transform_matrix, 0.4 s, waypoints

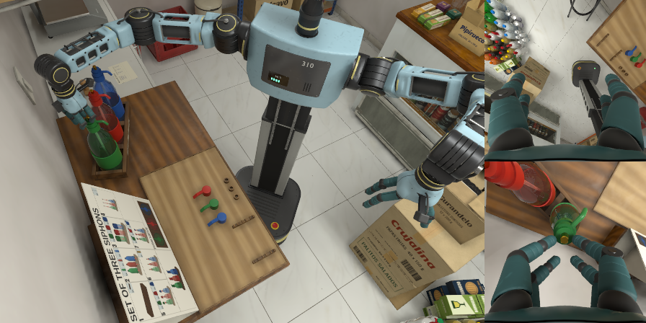R 421 -608 313, -3 0 -100, 26 97 0, 21, tips 18 -20 131, 19 18 131, -19 16 131, -19 -16 131. L 466 346 505, 0 0 -100, 0 -100 0, 112, tips 19 66 131, 19 -66 131, -19 -66 131, -19 66 131. Base. Camera 901 75 1165, -52 -14 -84, -35 94 7
right matrix: -0.965 0.261 -0.029 0.421 0.261 0.965 0.003 -0.608 0.028 -0.005 -1.000 0.313; gripper: 0.021; thumb: 0.018 -0.020 0.131; index: 0.019 0.018 0.131; middle: -0.019 0.016 0.131; ring: -0.019 -0.016 0.131
left matrix: 1.000 0.001 -0.002 0.466 0.001 -1.000 0.000 0.346 -0.002 0.000 -1.000 0.505; gripper: 0.112; thumb: 0.019 0.066 0.131; index: 0.019 -0.066 0.131; middle: -0.019 -0.066 0.131; ring: -0.019 0.066 0.131
base: 0.000 0.000 0.000

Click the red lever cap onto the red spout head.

right matrix: -0.964 0.265 -0.025 0.420 0.265 0.964 0.004 -0.594 0.025 -0.003 -1.000 0.336; gripper: 0.044; thumb: 0.018 -0.030 0.131; index: 0.019 0.030 0.131; middle: -0.019 0.030 0.131; ring: -0.019 -0.030 0.131
left matrix: 1.000 0.001 -0.002 0.465 0.001 -1.000 -0.002 0.346 -0.002 0.002 -1.000 0.505
